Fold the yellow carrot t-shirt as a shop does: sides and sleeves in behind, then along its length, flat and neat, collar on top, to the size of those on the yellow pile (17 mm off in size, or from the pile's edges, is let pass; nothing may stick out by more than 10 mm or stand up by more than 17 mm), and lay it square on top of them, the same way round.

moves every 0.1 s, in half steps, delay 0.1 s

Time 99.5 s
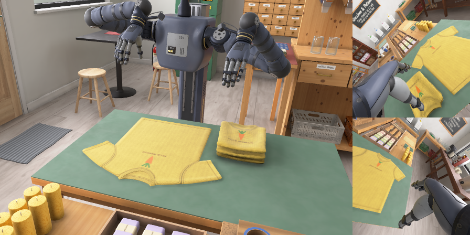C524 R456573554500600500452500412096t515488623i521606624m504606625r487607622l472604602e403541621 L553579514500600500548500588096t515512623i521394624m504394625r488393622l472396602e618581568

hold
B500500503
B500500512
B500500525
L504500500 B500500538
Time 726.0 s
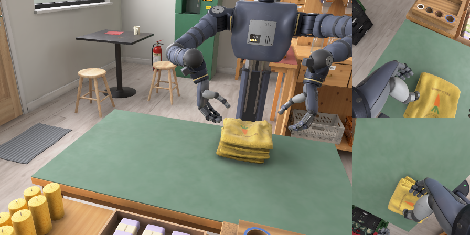C524 R544604492581540456461591511050t515515624i521579625m504579625r488580622l472581610e502573589 L598602478436574519459446574050t515485625i521421625m504421626r487420622l472419609e685532528

R499500498 L494502494521478514500
R499500498 L492504496523478513500
R499500498 L492504496523478513500
R499500498 L492504496523478513500e496510499
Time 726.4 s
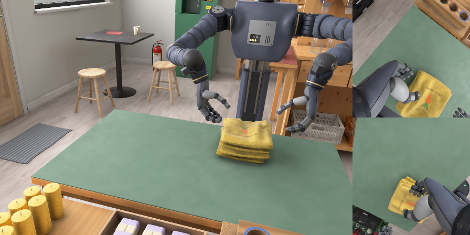C524 R543604491581540456461591511050t515515624i521579625m504579625r488580622l472581610e502573588 L596602477425563520455430556050t515485625i521421625m504421626r487420622l472419609e685536528

R499500498 L491504497521480514500
R499498498 L491504499521480514500
R499498498 L489506499523478513500
R499500498 L489504497523478513500
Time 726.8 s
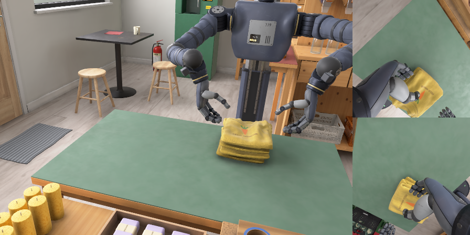C524 R543604491581540456461591511050t515515624i521579625m504579625r488580622l472581610e502573588 L594603476417553517456419538050t515485625i521421625m504421626r487420622l472419609e684539528

L489506499521480514500
R499500498 L491506499521480514500
L496504499516486510500
L497500499506494504500
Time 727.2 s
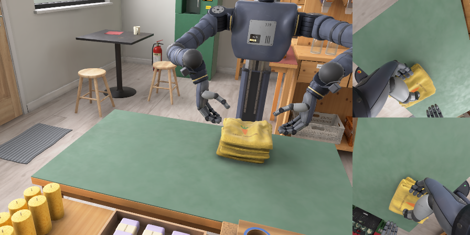C524 R543604490581540456461591511050t515515624i521579625m504579625r488580622l472581610e502573588 L591604475410542511460410517050t515485625i521421625m504421626r487420622l472419609e683543527

hold
hold
R510504486 L484504495
R520508470 L467508490
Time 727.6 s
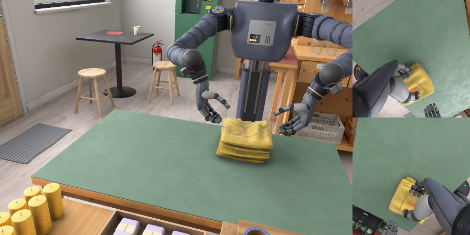C524 R543604490581540456461591511050t515515624i521579625m504579625r488580622l472581610e502572587 L591604475409540510462409514050t515485625i521421625m504421626r487420622l472419609e683544527

R524510465 L463512489
R520510470 L469512489
R516512478 L474510492
R512512484 L480510496
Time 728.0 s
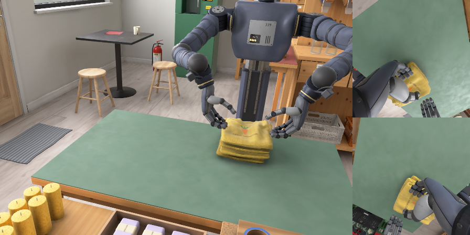C524 R548606483581540457461591511050t515515624i521579625m504579625r488580622l472581610e508572582 L583606472409540510462409513050t515485625i521421625m504421626r487420622l472419609e675546526

R509514489 L484514497
R508518491 L489518497
R504520492 L493518498
R503518495 L494518500
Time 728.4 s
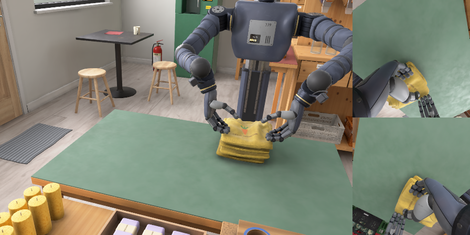C524 R550609481581540456461591511050t515515624i521579625m504579625r488580622l472581610e512572579 L580609472409540510462409513050t515485625i521421625m504421626r487420622l472419609e671548526

R502516499 L498516501e494502500
R500516500 L500516500
R500514500 L500512500
R500514500 L501514502
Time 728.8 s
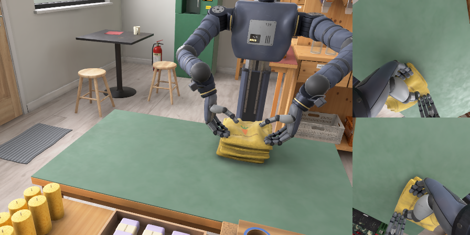C524 R550613480581540456461591511049t515515624i521579625m504579625r488579622l472581610e514573579 L580613472409540510462409514050t515485625i521421625m504421626r487420622l472419609e669549526

R500512500m501501500 L502512499
R500512500 L502512499
R500510500 L500512500m500498500
R500508500m500503500r500501500 Lm500497500l500499500
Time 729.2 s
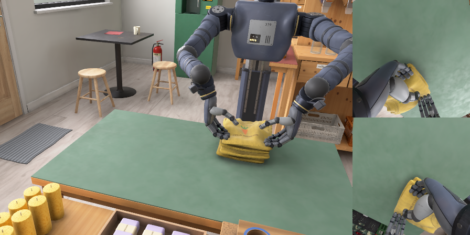C524 R550615480581540456461591510049t515515624i521579625m504577625r488579621l472581610e514574579 L580615472409540510462409514049t515485625i521421625m504423625r487421622l472419609e669551526

R500502500m500504500 L500502500m500495500
R501496502m500505501r499502500 L501494502r500498500l500499500
R501484504m500505501r499503500 L501486504m500494501
R502476508m500505501e485490505 L502476508
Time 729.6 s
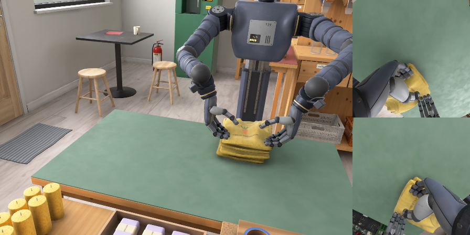C524 R550614480581540456461591511049t515515624i521579625m504578625r488579621l472581610e514574579 L580614472409540510462409514049t515485625i521421625m504422625r487421621l472418609e669551526

R503472510 L503472510
R504474513m499500500r500499500 L504476511m500501500
R507482521m500498499 L502484520m500502500r500501500
R507490529 L502488531m500502500
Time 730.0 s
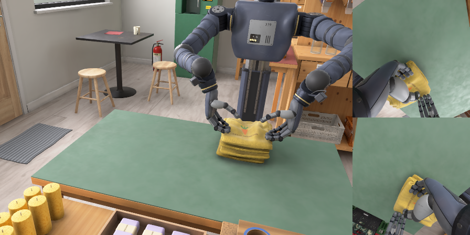C524 R551609483581540456461591511051t515515624i521579625m504582626r487581621l472581610e511572581 L581609474409540510462409514051t515485625i521421625m504419626r487420621l472418609e672547526

R509492541m500498500 L500490544
R511492547 L498492551e526482502
R510494545e474510530 L498494547e522480503
R507496535 L502498537
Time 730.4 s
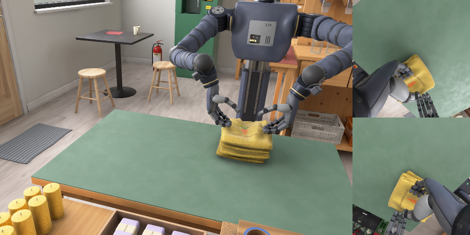C524 R553607492580540456461591511050t515515624i521579625m504579625r487580621l472581610e505575587 L580608484409540510462409514050t515486625i521421625m504420626r487420621l472418609e678544526

R505504522 L502504525
R502514512 L504514513
R500518506 L504518505
R499522504 L503520503
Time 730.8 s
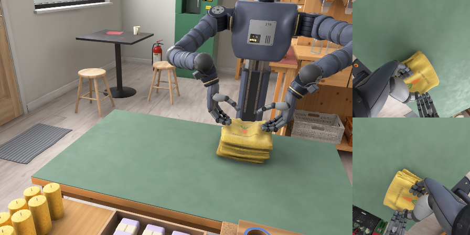C524 R554608496581540456461591511050t515515624i521579625m504579625r487580621l472581610e502577591 L581608488409540510462409514050t515486625i521421625m504420626r487420621l472418609e681543527

R501520504 L503518503
R501516502 L504516501
R500514500 L506516498
R500516500 L506516498
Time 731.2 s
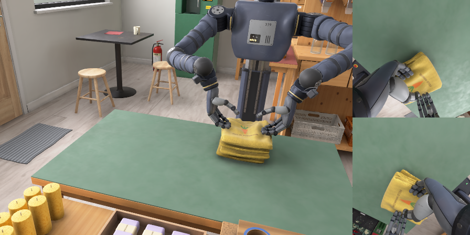C524 R554613497581540456461591511049t515515624i521579625m504579625r487580621l472581610e503579592 L582613489409540510462409514050t515486625i521421625m504420626r487420621l472418609e681545527

R500516500 L506514498
R500512500 L506514498
R500510500m500502500 L506512498r500499500
Rr501501500 L506510498r500498500
